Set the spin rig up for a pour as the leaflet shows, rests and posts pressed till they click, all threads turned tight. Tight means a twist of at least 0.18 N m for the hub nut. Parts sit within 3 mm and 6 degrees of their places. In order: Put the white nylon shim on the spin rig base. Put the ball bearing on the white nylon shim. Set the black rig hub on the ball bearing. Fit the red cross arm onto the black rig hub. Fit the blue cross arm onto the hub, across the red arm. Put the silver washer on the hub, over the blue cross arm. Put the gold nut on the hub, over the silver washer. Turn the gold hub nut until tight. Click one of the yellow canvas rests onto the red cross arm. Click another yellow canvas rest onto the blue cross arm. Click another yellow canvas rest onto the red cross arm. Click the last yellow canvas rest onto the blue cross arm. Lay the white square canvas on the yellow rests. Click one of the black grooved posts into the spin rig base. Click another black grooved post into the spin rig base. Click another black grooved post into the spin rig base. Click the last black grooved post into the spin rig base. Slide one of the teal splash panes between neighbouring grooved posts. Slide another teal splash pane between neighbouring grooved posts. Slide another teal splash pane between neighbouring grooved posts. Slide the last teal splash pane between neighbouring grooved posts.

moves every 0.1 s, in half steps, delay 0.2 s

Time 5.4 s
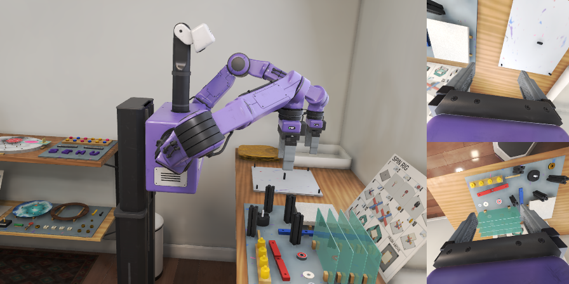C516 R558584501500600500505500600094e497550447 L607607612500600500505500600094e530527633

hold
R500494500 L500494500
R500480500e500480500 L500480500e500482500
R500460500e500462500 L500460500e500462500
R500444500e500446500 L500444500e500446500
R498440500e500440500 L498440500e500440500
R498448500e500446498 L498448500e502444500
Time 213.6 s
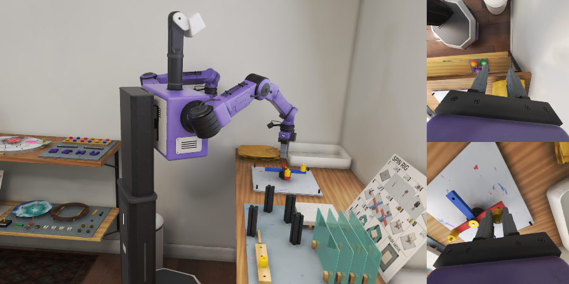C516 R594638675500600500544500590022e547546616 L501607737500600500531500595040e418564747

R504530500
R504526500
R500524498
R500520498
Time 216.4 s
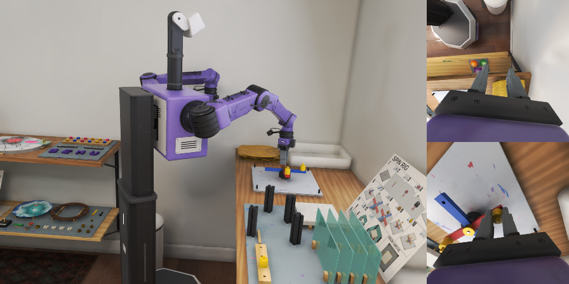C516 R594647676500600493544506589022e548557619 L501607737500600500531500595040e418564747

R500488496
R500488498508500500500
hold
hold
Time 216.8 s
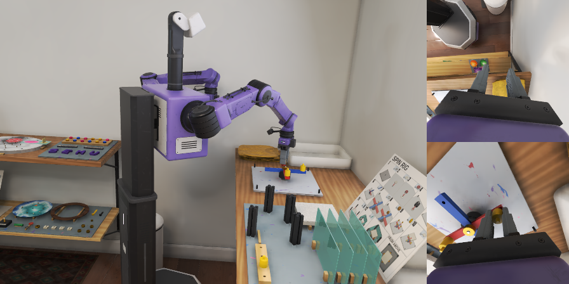C516 R594645675500600500544500590022e549551616 L501607737500600500531500595040e418564747

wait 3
R500502498
R500504498498500500500
hold
hold
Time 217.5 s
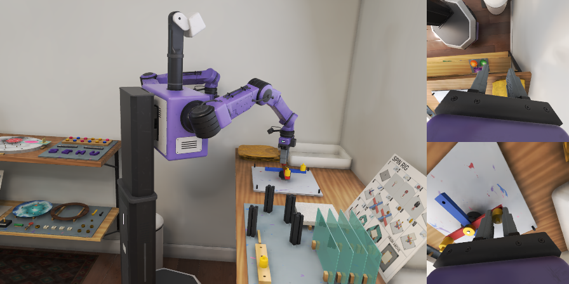C516 R594645675500600501544499590022e549550616 L501607737500600500531500595040e418564747

R498502500498500500500
hold
hold
hold
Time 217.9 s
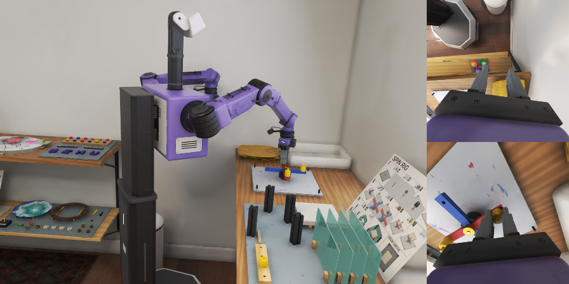C516 R594645675500600500544500590022e549551616 L501607737500600500531500595040e418564747

R500500498500500500514
hold
hold
hold
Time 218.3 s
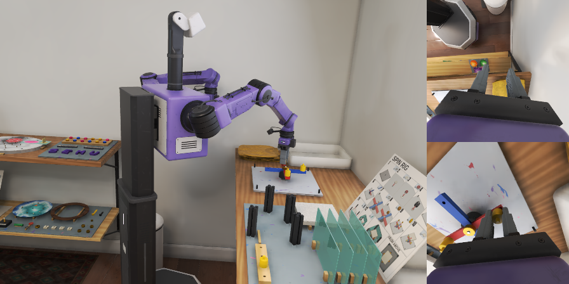C516 R594645675500600500544500590036e549551616 L501607737500600500531500595040e418564747

R500496500
R500484500
R500466500
R502438492
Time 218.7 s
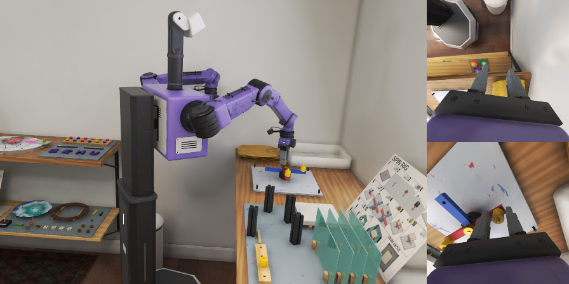C516 R594645675500600500544500590036e549551616 L501607737500600500531500595040e418564747

R503416478
R509410443
R513422409
R515444375e503410414
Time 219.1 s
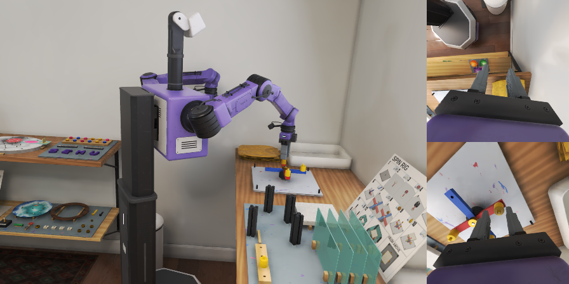C516 R595635672501600500544500590036e548543613 L501607737500600500531500595040e418564747

R514466355e505418404
R510484345e505428400
R508494341e503438400
R504498342e499446400
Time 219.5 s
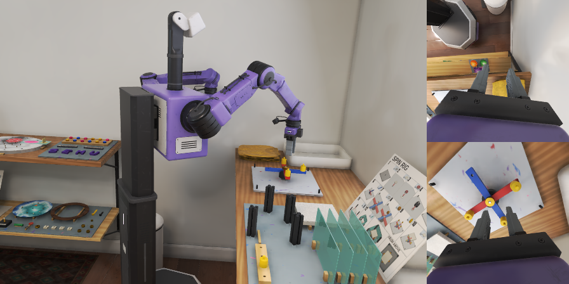C516 R598627653501600500544499590036e548530600 L501607737500600500531500595040e418564747

R500500342
R494500340
R490500340
R486500341
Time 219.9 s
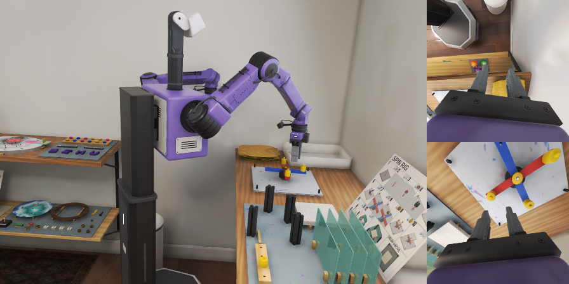C516 R599627633501600500544499590036e548523588 L501607737500600500531500595040e418564747

R484500341
R480500341e473476397
R476502343e468480396
R470502343
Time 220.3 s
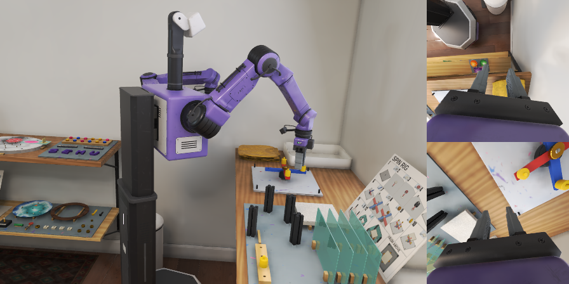C516 R597627609501600500544499590036e546517573 L501607737500600500531500595040e418564747

R466502344498498502500
R464500344
R460500346
R456502348
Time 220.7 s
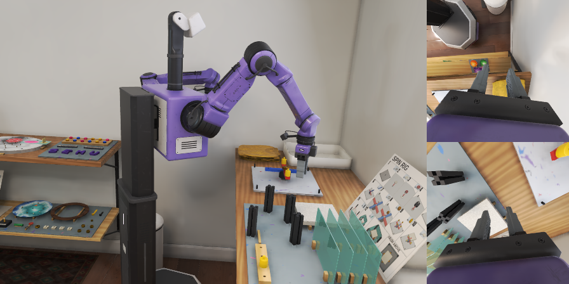C516 R593627585500600500544499590036e540514558 L501607737500600500531500595040e418564747

R452502348e444478467
R448502349e450468511
R446500349e460464540
R444498351e470470544
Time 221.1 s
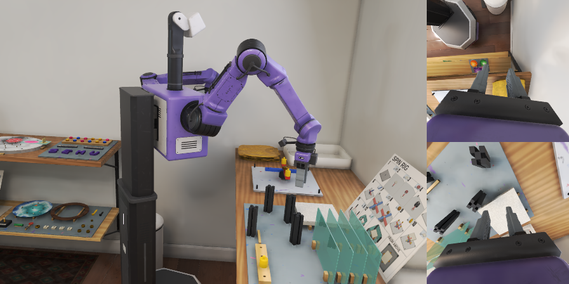C516 R586627560500600501543500590036e530511546 L501607737500600500531500595040e418564747

R442496351e478480533
R438496351e485488519
R434498353e490494507
R430500355e494498496
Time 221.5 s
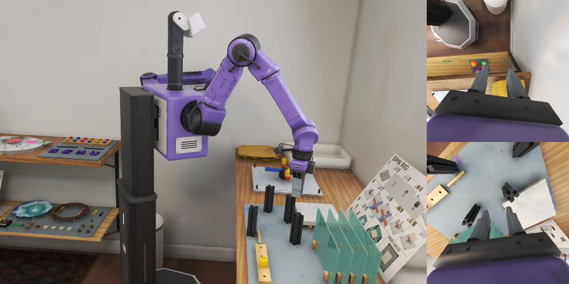C516 R578627538500600500543500590036e526508550 L501607737500600500531500595040e418564747

R426500358e497502488
R423502360e501508478
R419506362e507512472
R417514364e516520465
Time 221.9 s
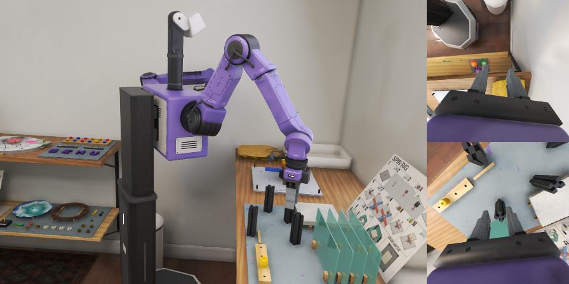C516 R569627519500600500543500590036e525508549 L501607737500600500531500595040e418564747

R415524368e526528459
R415540372e533538450
R418554382e539550442
R431570402498498500500e545558438
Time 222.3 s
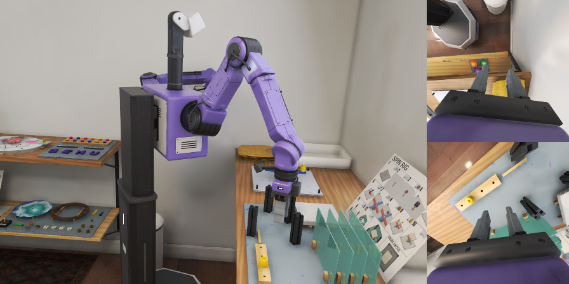C516 R556630496500600501543499590036e527511542 L501607737500600500531500595040e418564747

R446578425e545562442
R466572454e540554454
R481558475e530542468
R489536489
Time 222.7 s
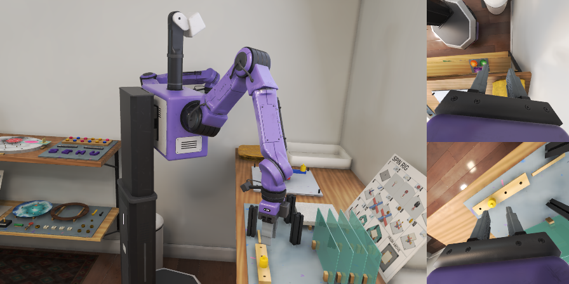C516 R547639484500600501542499591036e532518535 L501607737500600500531500595040e418564747

hold
R498508498
hold
hold
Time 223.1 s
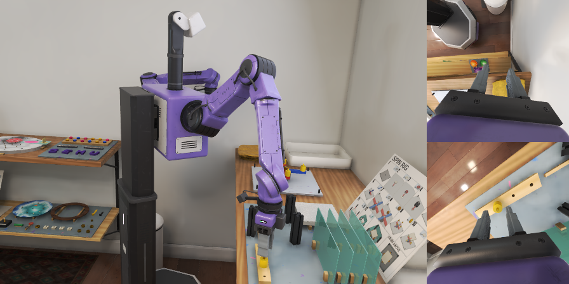C516 R546645481500600500542500591036e536523531 L501607737500600500531500595040e418564747

hold
hold
R500514500500500500503e510512497
R500530500e520524493
R500548500e529536486
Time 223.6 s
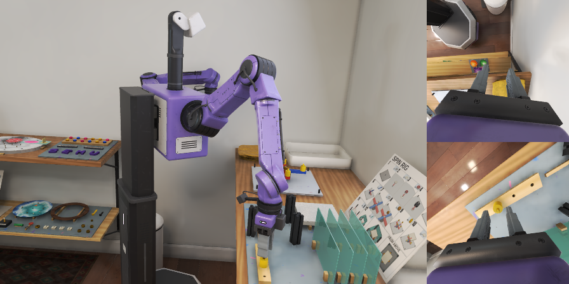C516 R546645481500600500542500591036e536523531 L501607737500600500531500595040e418564747

R500556500e531540484
R498550500e525538485
R498538500500502500500e519530489
R500522500
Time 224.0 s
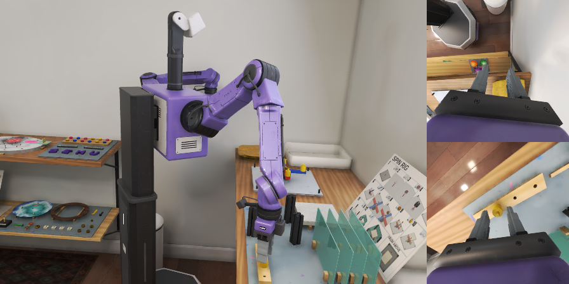C516 R546652481500600500542500591039e541529529 L501607737500600500531500595040e418564747

hold
hold
hold
hold
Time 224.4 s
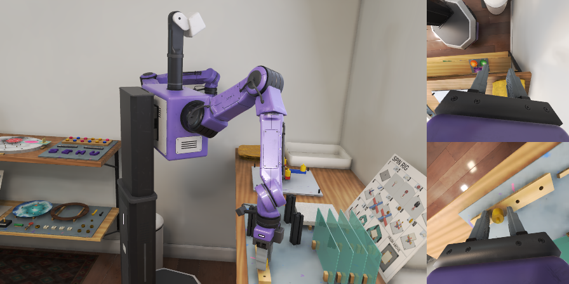C516 R546656481500600500543500590039e542531528 L501607737500600500531500595040e418564747

R498500500500500500461
hold
hold
R500500500
R500492500
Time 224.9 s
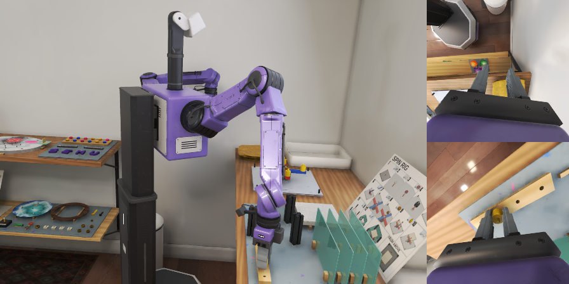C516 R545656481500600500543500590022e542531528 L501607737500600500531500595040e418564747

R500480500
R502456504
R508428508
R521404519
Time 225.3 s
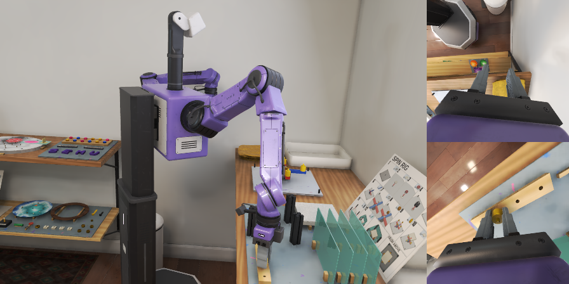C516 R546654481500600500543500590022e542530529 L501607737500600500531500595040e418564747

R538388536
R557388557
R574400578
R585416596e510460622
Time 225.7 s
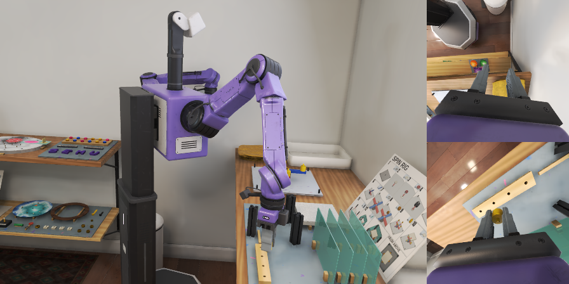C516 R550639486500600499543500590022e541521541 L501607737500600500531500595040e418564747

R590434607
R590448617
R591462625
R585472632
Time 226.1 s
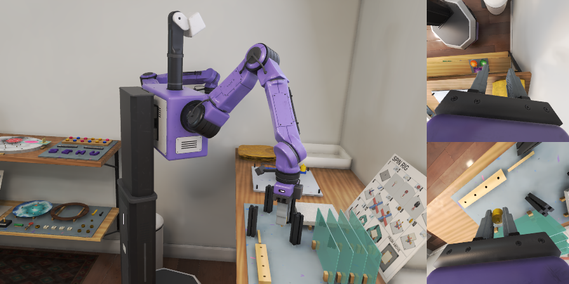C516 R563627500500600499543501590022e542515559 L501607737500600500531500595040e418564747

R581478636
R575484640e489502603
R572490642
R566494647
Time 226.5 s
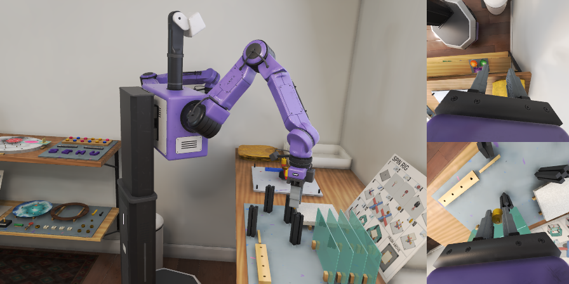C516 R574623518500600499543501590022e541514571 L501607737500600500531500595040e418564747

R560498649
R552500651
R546500654e472512586
R540500656502502500500e468512580
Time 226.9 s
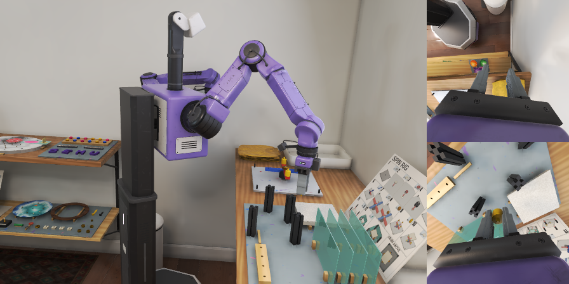C516 R584622542500600499543501590022e538515589 L501607737500600500531500595040e418564747

R534502658e463504560
R529502661e460492532
R520502659e463484512
R516500659e466480500
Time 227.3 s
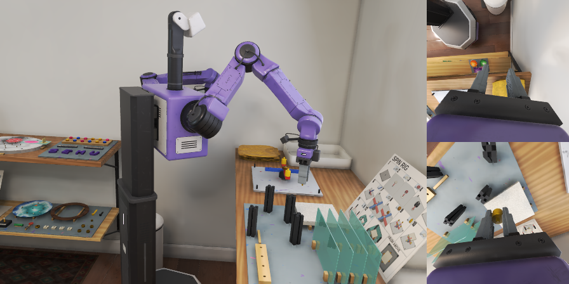C516 R589622565500600499544501590022e532516600 L501607737500600500531500595040e418564747

R508500660e474482493
R505500662e480486493
R497500662e486490493
R490500661e494494494
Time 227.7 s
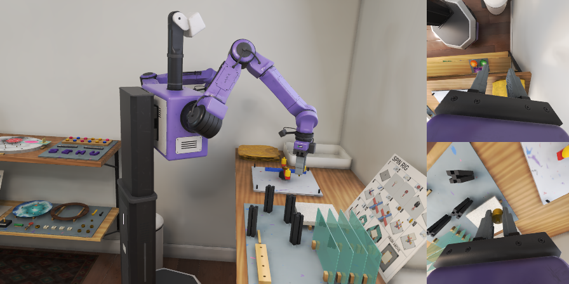C516 R591622589500600499544501590022e528514600 L501607737500600500531500595040e418564747

R484502659e500498496
R476506657e506502500
R472508658e512508503
R464514656e516512507
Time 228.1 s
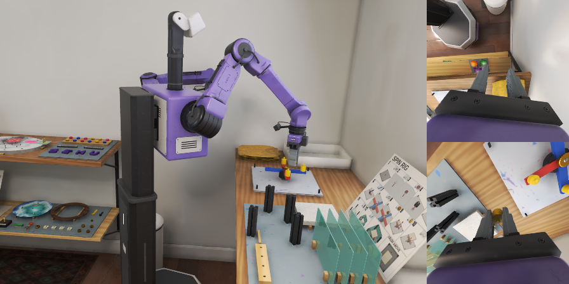C516 R589623613500600499544501590022e527513600 L501607737500600500531500595040e418564747

R458518654e521518513
R452524649e523524521
R447532643e522532531
R447542627e526538533
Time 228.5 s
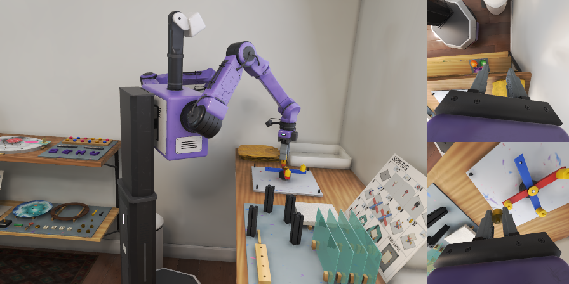C516 R583625636500600499544501590022e529515602 L501607737500600500531500595040e418564747

R453554605e532542530
R464554576e533540522
R476550547e531534514
R487538523e522524507
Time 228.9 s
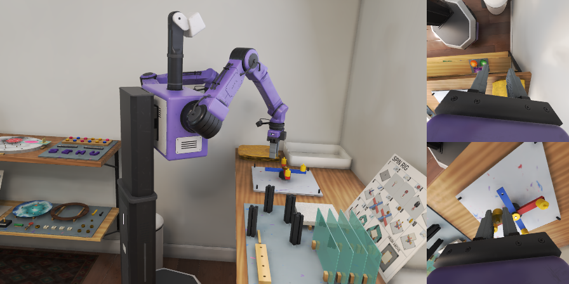C516 R575632653500600499544501590022e533521607 L501607737500600500531500595040e418564747

hold
R498510502
hold
hold
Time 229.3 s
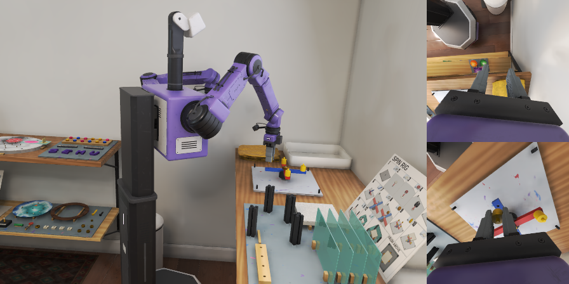C516 R573637656500600500544500590022e536524608 L501607737500600500531500595040e418564747

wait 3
R498510502500504500500
R496522504500506500500
R496530504
R498530502
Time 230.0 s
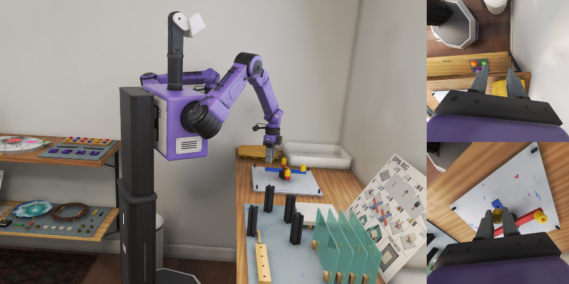C516 R573638657500600500545500589022e536525609 L501607737500600500531500595040e418564747

R500526500
R500522500e514512501
R500518500e516510497
R500516500e518510495
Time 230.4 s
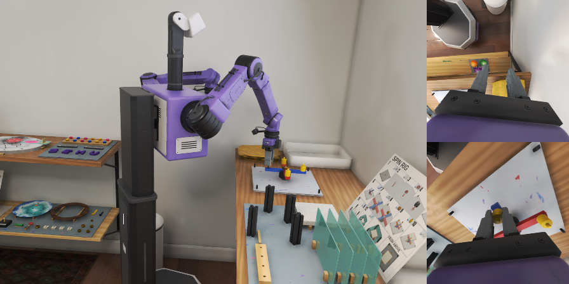C516 R573642657500600500546500589022e537527611 L501607737500600500531500595040e418564747

Re512506495
R500506500
hold
hold
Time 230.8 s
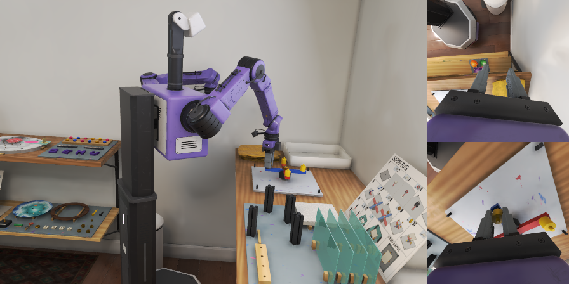C516 R573644657500600500546500589022e539529610 L501607737500600500531500595040e418564747

hold
R498502498500498496500
R498506498500498494500
R498508498499498490500
R498510498499498490500e489498511
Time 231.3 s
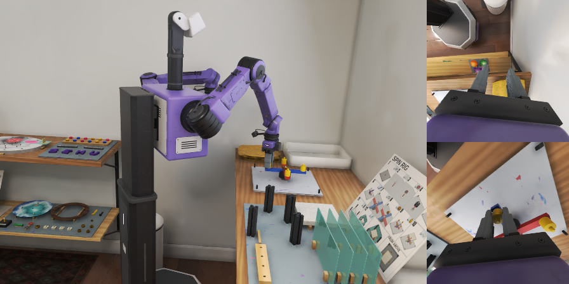C516 R573645657501600500546500589022e539529610 L501607737500600500531500595040e418564747

R498512500499500490500e492502508
R498516500500500492500e500504504
R498518500500500494500e502508504
R500520500500500496500e506510504
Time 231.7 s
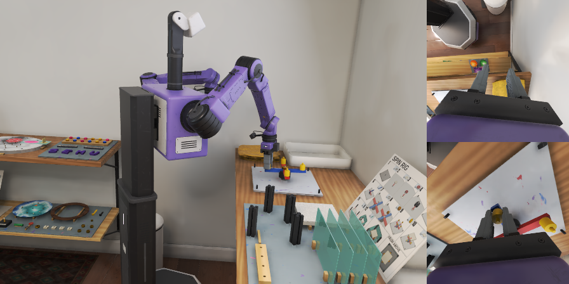C516 R573646657506600500545497589022e537528612 L501607737500600500531500595040e418564747

R500522498e508512504
R500524498498500498500e510514503
hold
hold
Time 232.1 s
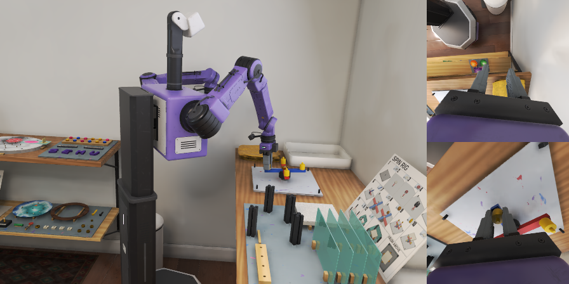C516 R572647657509600500545496589022e537529612 L500607737500600500531500595040e418564747

R502512498500500504500
R502504498500500506500
R502496498501500510500
R504492498501500512500
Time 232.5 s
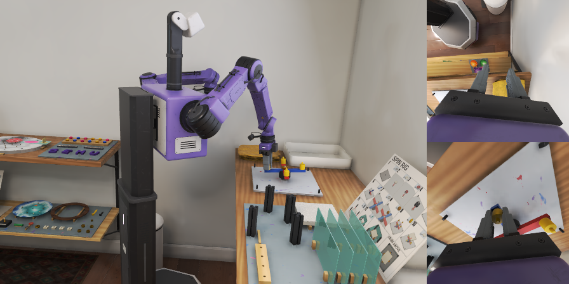C516 R572647657509600500545496589022e538529611 L500607737500600500531500595040e418564747

R504490498501500514500
R504488498501500514500
R502488498
R502488500500500506500
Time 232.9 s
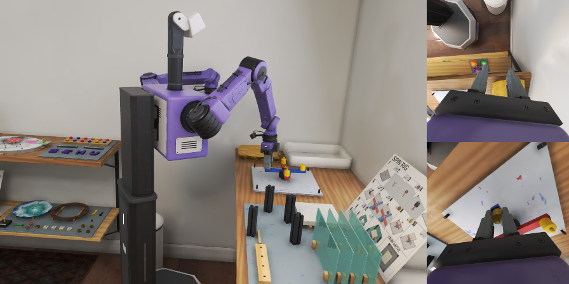C516 R573646657503600500545498589022e541529609 L501607737500600500531500595040e418564747

hold
R500492500
hold
hold
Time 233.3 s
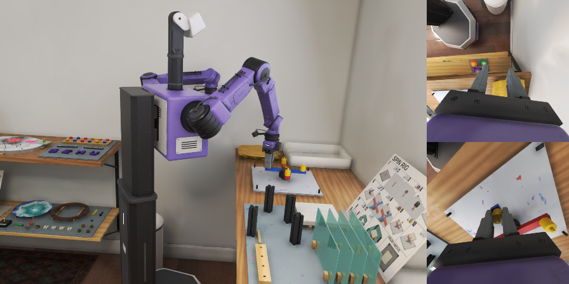C516 R573644657499600500545500589022e543529606 L501607737500600500531500595040e418564747

hold
R500502500
R500504500
R500506500
R500504500500500498500
hold
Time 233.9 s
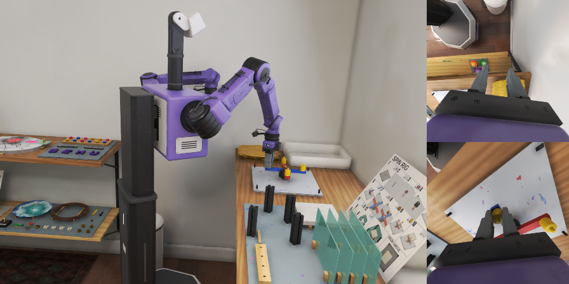C516 R573645657499600500545500589022e543529606 L501607737500600500531500595040e418564747

hold
hold
R500498500500500500514
hold
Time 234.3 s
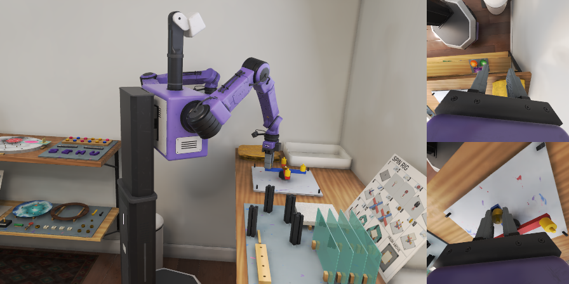C516 R573645657500600500545500589022e543530607 L501607737500600500531500595040e418564747

hold
hold
R500494498
R500484498
R500464498
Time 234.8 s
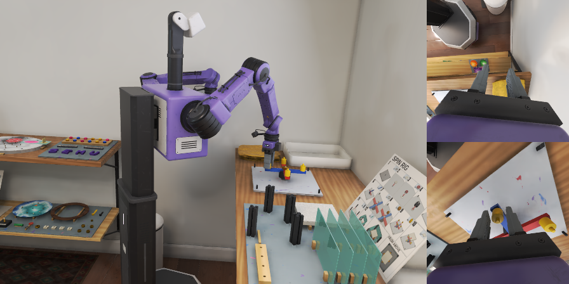C516 R573645657500600500545500589036e543529607 L501607737500600500531500595040e418564747

R500440500
R500424500
R498418500
R498428500
